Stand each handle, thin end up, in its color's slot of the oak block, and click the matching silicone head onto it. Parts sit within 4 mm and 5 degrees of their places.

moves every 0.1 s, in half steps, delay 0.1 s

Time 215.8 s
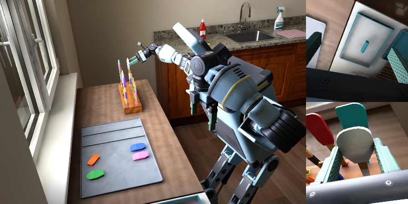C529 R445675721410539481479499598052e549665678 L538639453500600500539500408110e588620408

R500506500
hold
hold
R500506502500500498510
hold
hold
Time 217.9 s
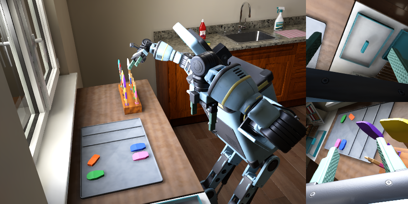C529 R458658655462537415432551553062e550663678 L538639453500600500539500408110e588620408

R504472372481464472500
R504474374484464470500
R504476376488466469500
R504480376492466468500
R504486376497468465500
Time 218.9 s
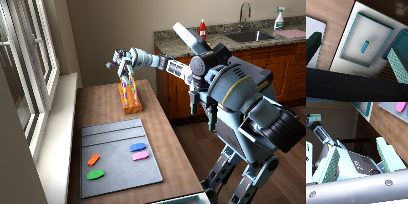C529 R461652587535533413462590519062e512658665 L538639453500600500539500408110e588620408

R499564398552492476500e426478435
R497578409559496482500e429484428
R496584420562498488500e436486425
R497594426565500493500e443484423
R498600432566500497500e446480415
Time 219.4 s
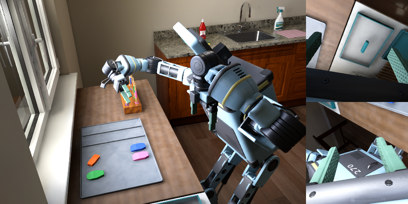C529 R461671562548565441476574562062e492653646 L538639453500600500539500408110e588620408

R497600436565502501500
R497604436564502505500
R496606440562502509500
R496602442557502510500
R497598446553502511500
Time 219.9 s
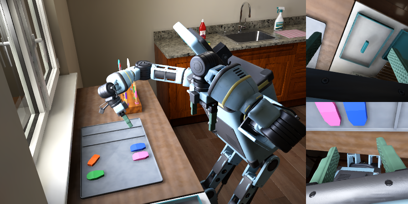C529 R460699544545589488476525594062e478650619 L538639453500600500539500408110e588620408

R504584462541500511500
R513564484519500506500
R515542499e497510493
R507518504
hold
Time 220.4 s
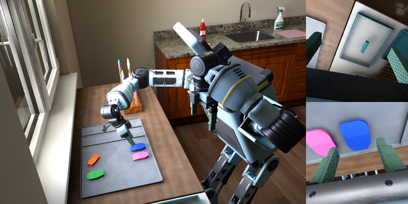C529 R462718538540591509476501597062e475654600 L538639453500600500539500408110e588620408

hold
hold
R510508502
R518516504500500502500
R518518504
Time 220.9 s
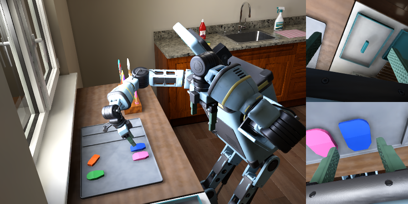C529 R463719538540591509476501597062e475654601 L538639453500600500539500408110e588620408

R516520503500500502500
R516526503
R514530503
R512528502
R510522502
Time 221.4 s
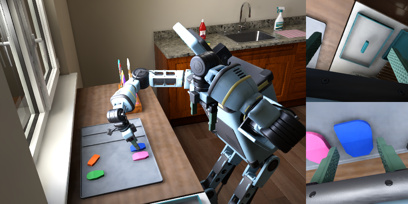C529 R467725539539592509476501597062e475657603 L538639453500600500539500408110e588620408

R508516502
R504510501
hold
R500502500
hold
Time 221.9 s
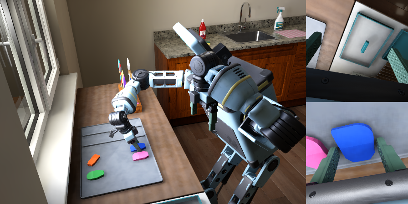C529 R468728539539592508476501597062e475658604 L538639453500600500539500408110e588620408

hold
R500500500500500500460
R500500500500500500460
R500500500500500500460
R500500500500500500490
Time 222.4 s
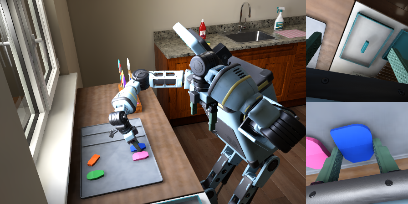C529 R469728539539592508476501597049e475659604 L538639453500600500539500408110e588620408

R500494500500500500490
R500470500500500500490
R497442504496500499490
R489420522480502496500
R480408545465502493500
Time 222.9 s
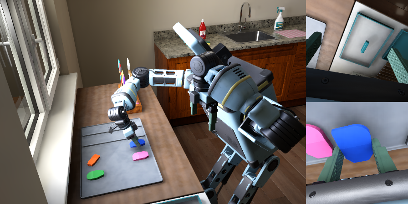C529 R468720540539592506476504597047e475656605 L538639453500600500539500408110e588620408

R476402558453502490500e532480611
R475404560449502491500
R473402560446504495500
R473402560444504496500
R475398562441504498500
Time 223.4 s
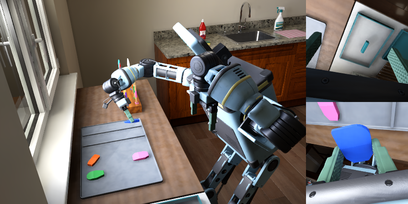C529 R461693555544582464480548585047e484652633 L538639453500600500539500408110e588620408

R476400564442504502500
R476402566443506508500
R477402571442508512500
R480406577445512517500
R480414584450514522500
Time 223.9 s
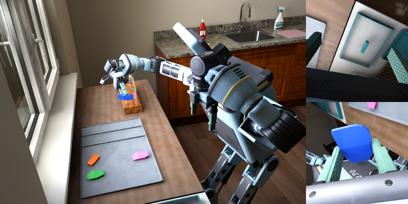C529 R455666574536554424478584549047e498655653 L538639453500600500539500408110e588620408

R483424592455518527500
R487434600462520533500
R492448609474524537500
R493462613484528539500
R496476618493532542500
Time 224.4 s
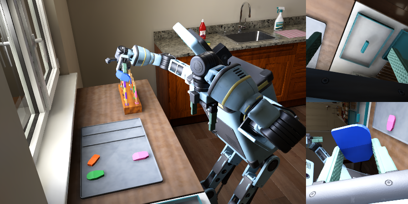C529 R451648601507531405458587525047e516657667 L538639453500600500539500408110e588620408

R497488620502534539500e580514535
R499498622510534539500e574518528
R500506625517534536500e571520521
R500514627522536533500
R500520627524538532500
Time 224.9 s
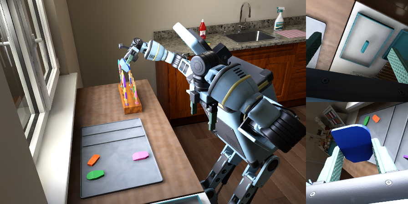C529 R450647635466532412440565547047e537661676 L538639453500600500539500408110e588620408

R502522627528538530500
R504526626531538527500e560514506
R504528628532538523500e553518503
R502530627532538521500
R502532629535538520500
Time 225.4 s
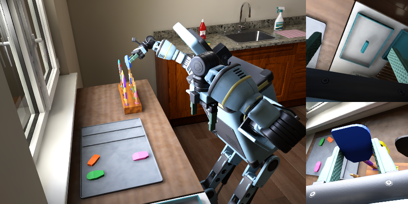C529 R450654670429538441450533580047e554665679 L538639453500600500539500408110e588620408

R502536629536538516500
R501536621532536513500e529510498
R500538608530534510500e521516498
R490542565519522506500e511514498
R482542519
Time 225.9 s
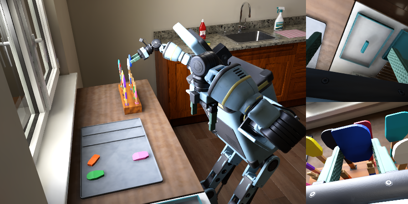C529 R450663702411540479478501597047e563667678 L538639453500600500539500408110e588621408

R484528499
R493508496500500500500
hold
hold
R504502501
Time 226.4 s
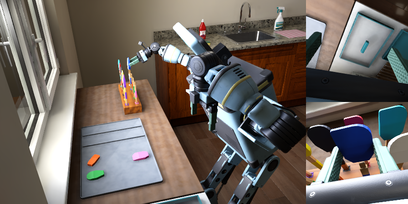C529 R448668703410540481479500598050e563669678 L538639453500600500539500408110e588620408

R504506499498498502500
R504512499
R502516500
R500520500
R498522498
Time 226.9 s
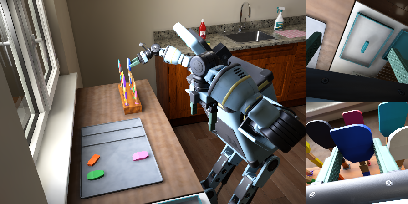C529 R449671703410539480478500598051e563670678 L538639453500600500539500408110e588620408

R500514498
hold
hold
hold
R500516500
R500524500
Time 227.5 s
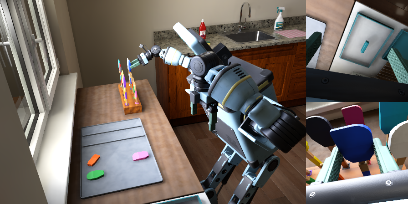C529 R449673702410538480478500598051e564671678 L539639453500600500539500408110e588620408

R502530500
R502528500
R500530502
R498526502
hold
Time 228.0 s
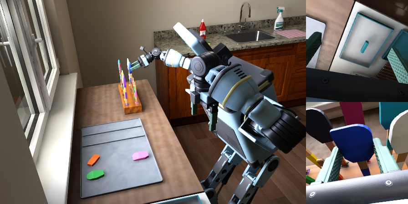C529 R449676702409537480479500598051e565673677 L539639453500600500539500408110e588620408

R500520502
R498512502
R498502502
R498494502
R500488500
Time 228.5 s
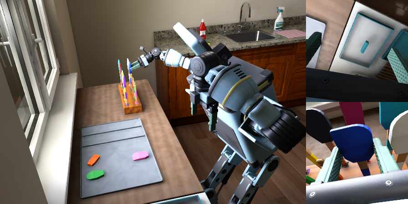C529 R449676702410538480478500598051e565672678 L539639453500600500539500408110e588620408

R500488500
hold
R500498500
hold
hold
R500508500
